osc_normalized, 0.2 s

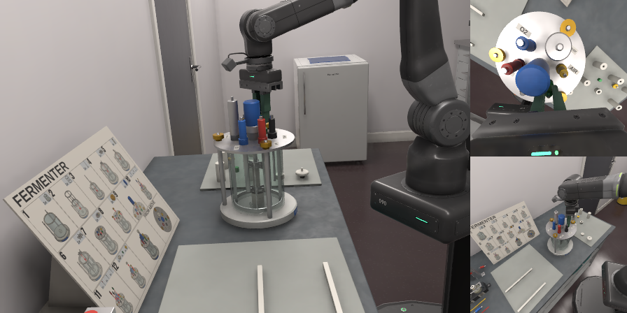R 451 -210 244, 0 0 -100, 18 -98 0, 14. Base. Camera 985 719 512, -41 -85 -32, -89 46 -8

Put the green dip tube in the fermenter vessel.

[-0.001, 0.001, -0.027, 0.000, 0.000, 0.000, 1.00, 0.000, 0.000, 0.000]
